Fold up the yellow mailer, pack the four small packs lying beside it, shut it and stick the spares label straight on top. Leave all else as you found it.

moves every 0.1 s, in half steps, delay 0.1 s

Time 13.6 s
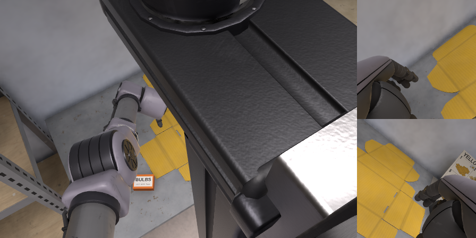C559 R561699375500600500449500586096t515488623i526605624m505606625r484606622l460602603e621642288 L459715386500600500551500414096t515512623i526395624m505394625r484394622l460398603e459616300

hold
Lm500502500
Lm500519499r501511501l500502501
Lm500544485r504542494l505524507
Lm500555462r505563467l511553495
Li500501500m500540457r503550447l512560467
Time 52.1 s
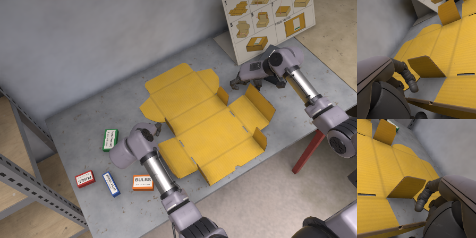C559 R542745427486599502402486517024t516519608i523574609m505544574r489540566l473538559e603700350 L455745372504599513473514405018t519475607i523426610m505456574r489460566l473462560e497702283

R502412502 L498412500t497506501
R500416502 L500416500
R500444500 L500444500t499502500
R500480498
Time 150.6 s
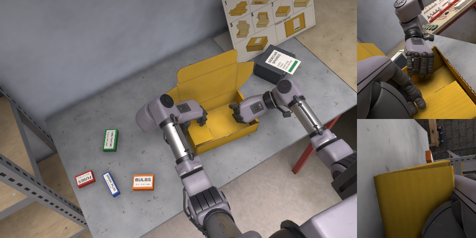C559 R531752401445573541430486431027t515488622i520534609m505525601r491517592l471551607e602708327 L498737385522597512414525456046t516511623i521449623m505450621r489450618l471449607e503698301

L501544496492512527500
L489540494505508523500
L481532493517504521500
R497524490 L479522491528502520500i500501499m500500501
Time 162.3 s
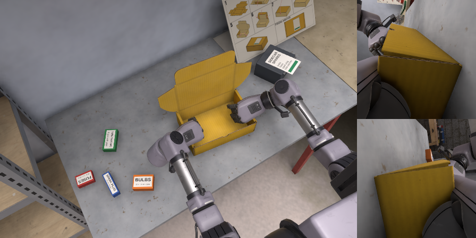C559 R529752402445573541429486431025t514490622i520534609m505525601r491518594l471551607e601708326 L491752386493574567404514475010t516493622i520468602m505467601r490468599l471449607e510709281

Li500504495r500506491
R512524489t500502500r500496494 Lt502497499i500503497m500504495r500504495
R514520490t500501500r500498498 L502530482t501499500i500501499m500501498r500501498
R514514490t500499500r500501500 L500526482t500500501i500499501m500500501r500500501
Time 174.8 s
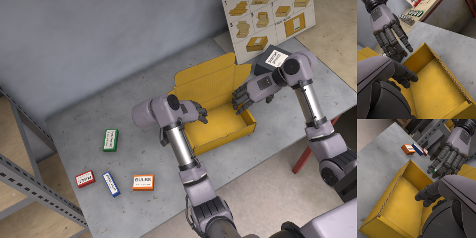C559 R546727396486598513405491469096t515487623i526606624m505606625r484606622l461599605e594704326 L489725377501599516409507459096t515512623i526395624m505394625r484394622l460398603e503702296

L469500490500490500500 B493504479
L467500489500490500500 B493504477
L467500488500492500500 B493504476
L467500488500492500500 B493504476
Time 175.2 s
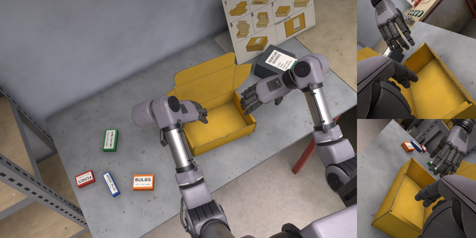C559 R553727394487598514404491475096t515487623i526606624m505606625r484606622l461599605e597704321 L489725376501599515409507459096t515512623i526395624m505394625r484394622l460398603e499702294

L465500489500490500500 B492505476
L469502490500490500500 B493505477
L469502488500492500500 B493504478
L471498492500492500500 B494504480
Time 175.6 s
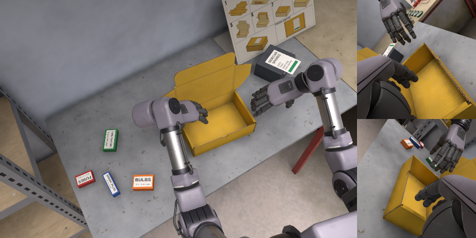C559 R561727391488598515402491481096t515487623i526606624m505606625r484606622l461599605e600704316 L489726376501599515409507459096t515512623i526395624m505394625r484394622l460398603e494703291

L475498493500492500500 B494504481
L477500491500494500500 B495503484
L481500493500494500500 B496502486
L484502496 B496502489
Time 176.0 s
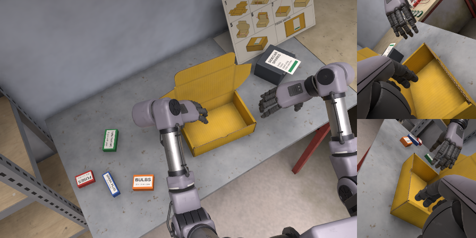C559 R567727389488598515401491486096t515487623i526606624m505606625r484606622l461599605e602704313 L489725376501599515409507459096t515512623i526395624m505394625r484394622l460398603e491703290

L488500498500496500500 B497502491
L492500497 B498501495
hold
hold
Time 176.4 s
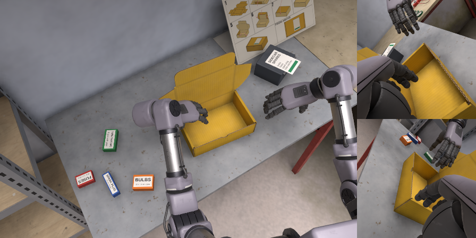C559 R570727388489598515401491489096t515487623i526606624m505606625r484606622l461599605e603704311 L489726376501599515409507459096t515512623i526395624m505394625r484394622l460398603e489703289

hold
hold
hold
hold
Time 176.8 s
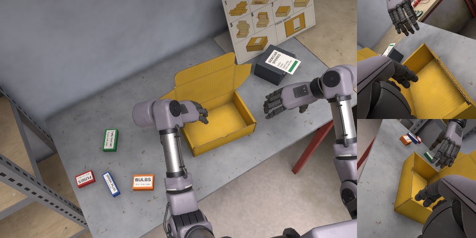C559 R570727388489598515401491489096t515487623i526606624m505606625r484606622l461599605e603704311 L489726376501599515409507459096t515512623i526395624m505394625r484394622l460398603e489703289

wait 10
L468504469496474497500t500493501i499507501m500502500r500503500l500502501
L437510441494448497500t500491501i499509501m500506500r501506500l501504502
L420514421492436497500t499492501i499508501m500509500r501509500l501506503
L422512423493438495500t499494501m500501500r500505500l501506503
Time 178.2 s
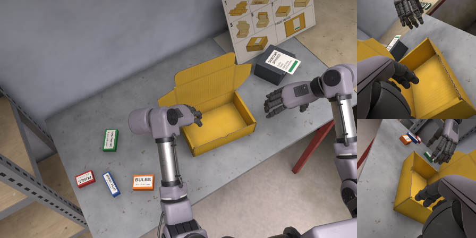C559 R570727389489598516401491489096t515487623i526606624m505606625r484606622l461599605e603704311 L483726371499599513418507444092t516506624i525401625m505397625r484397622l461400604e484704280

L423510429493438495500t500480501i499510501m500504500r500504500
L423510429493438495500t500499500i500501500r500501500l499498499
L423512427493438495500t500496500i500502500m500503500r500502500l500499499
L421512425493436495500t500509499i500495499m500502500l500501500
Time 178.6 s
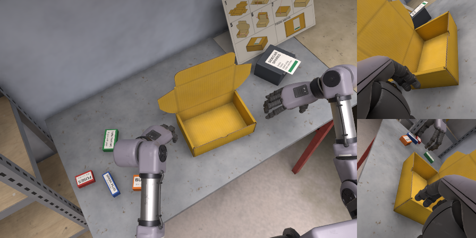C559 R570727388489598515401491489096t515487623i526606624m505606625r484606622l461599605e603704311 L465729353498600506456505411074t515495625i525408626m505403625r485403622l462404606e463696248

L419512424493436495500
L427510432493440495500
L455506458494462497500
hold
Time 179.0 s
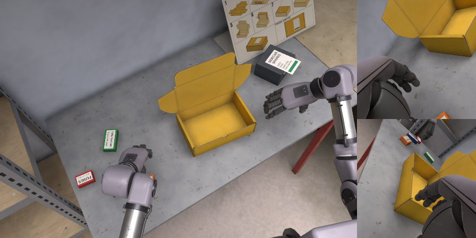C559 R570727388489598515401491489096t515487623i526606624m505606625r484606622l461599605e603704311 L450731338500600500497500400081t515501624i525405625m505404625r485404622l463409608e449678232

hold
hold
hold
hold
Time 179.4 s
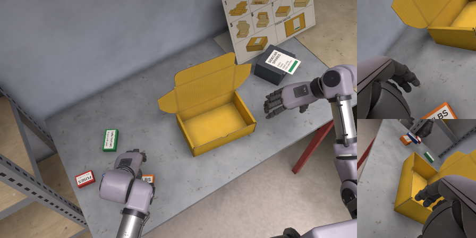C559 R570727388489598515401491489096t515487623i526606624m505606625r484606622l461599605e603704311 L449731338500600500500500400081t515501624i525405625m505404625r485404622l463409608e449678232

L500498500
L498498500
hold
hold
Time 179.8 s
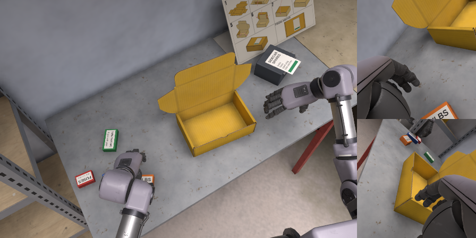C559 R570727388489598515401491489096t515487623i526606624m505606625r484606622l461599605e603704311 L449731338500600500500500400081t515501624i525405625m505404625r485404622l463409608e449677232

hold
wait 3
L500532500t500498500i500503500m500502500r500501500l500499500
L500564500t500499500i500502500m500501500r500504500
L504582501502498500500t500488501i499507501m500503500
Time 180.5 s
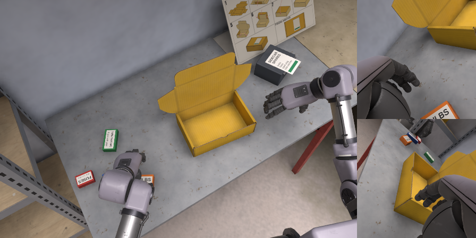C559 R569727388489598515401491489096t515487623i526606624m505606625r484606622l461599605e603704311 L448733338500600500500500400081t515501624i525405625m505405625r485405622l463409608e451680232

L502576500t500499500i500502500m500501500r500501500
L500566500t500496500i500503500m500501500r500501500
L500550500t500503499i500499500m500502500
L500528500
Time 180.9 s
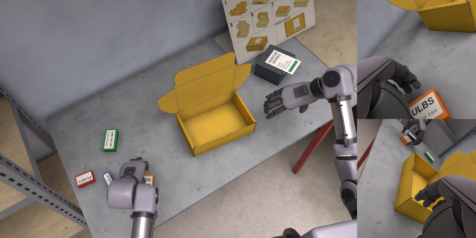C559 R570727388489598515401491489096t515487623i526606624m505606625r484606622l461599605e603704311 L449749338500600500500500400072t515496625i524410625m505407625r485408622l463408608e464693234

hold
hold
Lt500501500
hold
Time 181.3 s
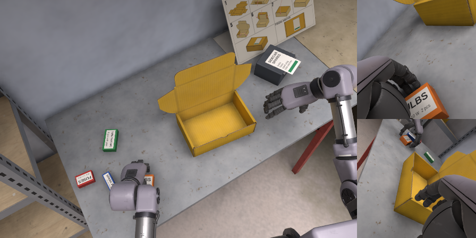C559 R570727388489598515401491489096t515487623i526606624m505606625r484606622l461599605e603704311 L449752338500600501500501400074t515498624i525409626m505409625r485408622l463408608e466695235

hold
Lt500495500i500503500m500503500r500503500l500502501
Lt500494500i500504500m500505500r500505500l501503501
Lt500494500i500504500m500505500l501504501
Lt500495500i500504500m500505500r500505500l501504500
Lt500495500i500504500m500505500r500505500l501503500
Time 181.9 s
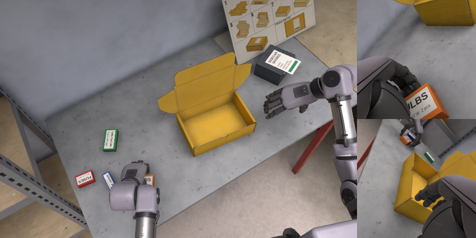C559 R570727388489598515401491489096t515487623i526606624m505606625r484606622l461599605e603704311 L449752338500600501500501400062t515491624i524414626m505414625r486414622l464416610e466695235

Lt500495500i500504500m500505500r500505500l500501499
Lt500496500i500504500m500505500r500505500l500498498
Lt500496500i500505500m500505500r500505500
Lt500496500i500505500m500505500r500505500
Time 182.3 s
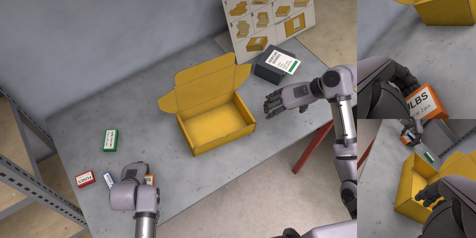C559 R570727388489598515401491489096t515487623i526606624m505606625r484606622l461599605e603704311 L449752338500600501500501400051t515486624i524419626m505421625r486420622l465418610e466695235

Lt500496500i500505500m500505500r500505500l500502499
Lt500501500i500505500m500501500r500505500l501505500
Li499505500r500502500l501506500
Lt500496500i500501500m500501500l501507500
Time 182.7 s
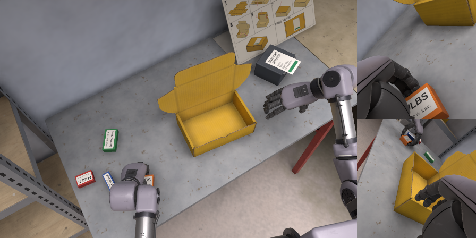C559 R570727388489598515401491489096t515487623i526606624m505606625r484606622l461599605e603704311 L449752338500600501500501400048t515487624i523424626m505423626r487425622l465421609e466695235

Lt500490499i500501499m500503499l502507500
Lt501488499i500502499r500501500
Li500504499m500503499
Lt500491499m500504499l500502500
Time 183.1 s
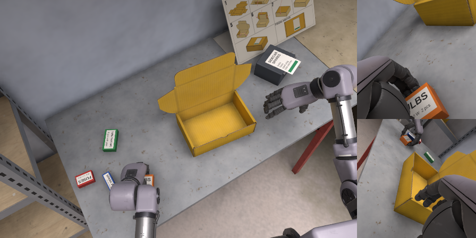C559 R570727388489598515401491489096t515487623i526606624m505606625r484606622l461599605e603704311 L449752338500600501500501400046t515484624i523423625m505424625r487424622l467428609e466695235

hold
Li500505500
hold
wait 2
L500456500
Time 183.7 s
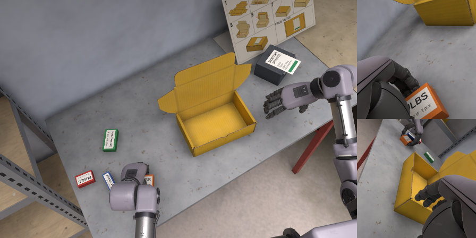C559 R570727388489598515401491489096t515487623i526606624m505606625r484606622l461599605e603704311 L449752338500600501500501400046t515484624i523424626m505424625r487424622l467429609e466695235

L500412502
L501388504500504500500
L513396512498508500500
L546434534498524500500
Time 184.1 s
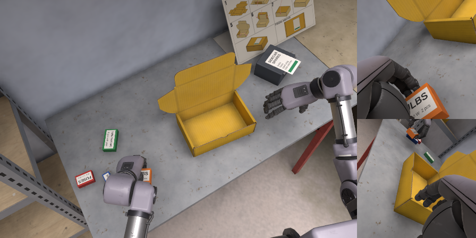C559 R569727388489598515401491489096t515487623i526606624m505606625r484606622l461599605e603704311 L450733339499600500498500400046t515485624i523424626m505424625r487424622l467429609e452682233

L580476561500540500500
L602500578500548498500
L604500581500550498500
L600498580500552500500
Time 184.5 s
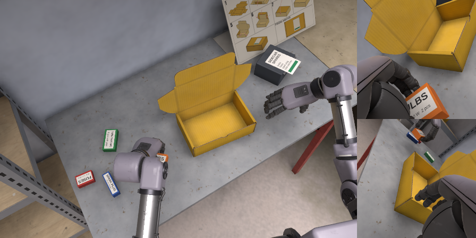C559 R570727388489598516401491489096t515487623i526606624m505606625r484606622l461599605e603704311 L465730351500600500472500404046t515485624i523424626m505424625r487424622l467429609e465697246

L599498576500552500500
L601500576500550500500
L597500576500550500500
L597500576500550500500
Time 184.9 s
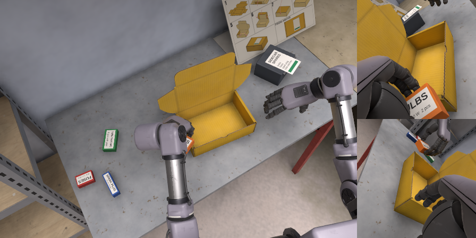C559 R570727388489598516401491489096t515487623i526606624m505606625r484606622l461599605e603704311 L486730367500600501440500420046t515485624i523424626m505424625r487424622l467429609e489707273

L595502575500548500500
L577524559500538500500
L549550537500526500500
L522578515
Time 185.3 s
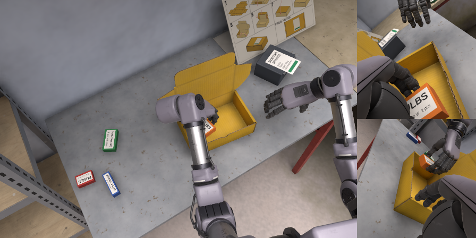C559 R570727388489598516401491489096t515487623i526606624m505606625r484606622l461599605e603704311 L504734381500600500417500444046t515485624i523424626m505424625r487424622l467429609e508703296

L505586505
L500580500
L500558498502500500500
L498532498
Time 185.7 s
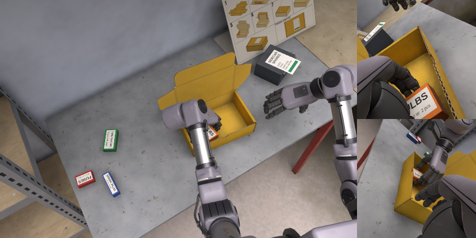C559 R570727388489598515401491489096t515487623i526606624m505606625r484606622l461599605e603704311 L505750382500600500416500445046t515485624i523424626m505424625r487424622l467429609e509704295

L498510500
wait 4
Lt500495500i500502500m500502500
L500498500t500499500i500501500m500501500r500501500
L500496500t500501500i500499500m500499500r500499500l500499500
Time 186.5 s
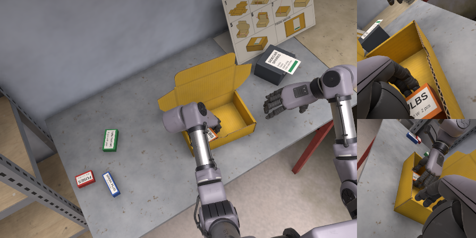C559 R570727388489598515401491489096t515487623i526606624m505606625r484606622l461599605e603704311 L505751382500600501416501445046t515485624i523424626m505424625r487424622l467429609e508704295

L500488500
L500452500t500501500i500499500m500498500r500498500l500498500
L498414500500498500500i500498500r500498500l500498500
L486404496500490500500t500504500i500496500m500496500r500495500l499495500
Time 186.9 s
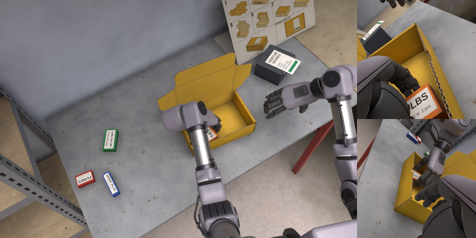C559 R570727388489598515401491489096t515487623i526606624m505606625r484606622l461599605e603704311 L505745381500600501416501445050t515487624i523422626m505422625r487423622l467428609e509703295

L471422490498480500500t500507500i501492500m500492500r499491500l498490500
L446454479498462500500t500509500i501490500m500490500r499489500l497485500
L425484472500446500500t500510500i501489500m500489500r499489500l497486499
L412500468500436500500t500508500i501491500m500491500r499492499l498491498
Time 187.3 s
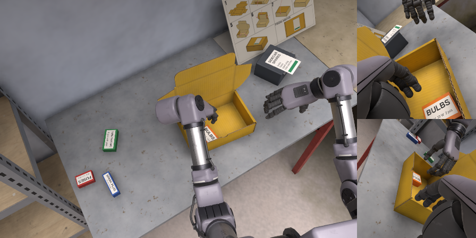C559 R570727388489598515401491489096t515487623i526606624m505606625r484606622l461599605e603704311 L497731379500600500429500429067t515495625i524413626m505413625r486412622l464414609e502706289

L412502468500436500500l499495498
L413500470500438500500
L415500470500438500500r500499500
L414500468500436500500
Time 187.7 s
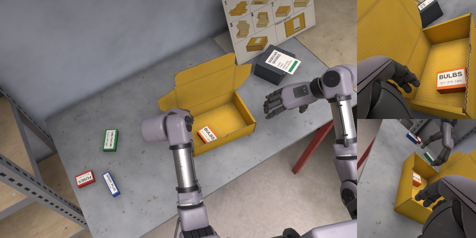C559 R570727388489598515401491489096t515487623i526606624m505606625r484606622l461599605e603704311 L479731372500600500468500405080t515501624i525406626m505406625r485406621l462407607e492708276

L415500468500438500500
L413502470500436502500
L413502470500438502500
L413502470500436500500
